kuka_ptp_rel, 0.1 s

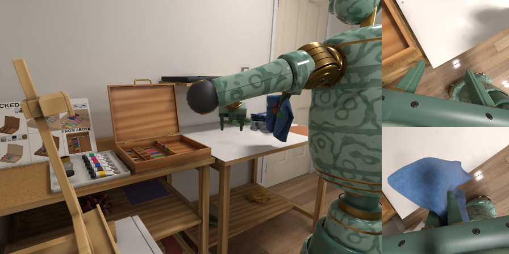R joints 95 32 -84 121 108 -112 -37, 451 -87 234, 34 5 -94, -31 -94 -16, 8. L joints 53 69 -55 133 87 -81 48, 425 237 161, 38 -28 -88, -58 -81 0, 70. Torso joints 332. Base. Camera -382 841 397, 87 -44 -23, -45 -89 0

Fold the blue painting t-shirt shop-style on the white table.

R: PTP_REL {A1 0.39, A2 0.29, A3 -0.39, A4 0.50, A5 -0.33, A6 0.44, A7 3.86}
R: GRIP(4.1)
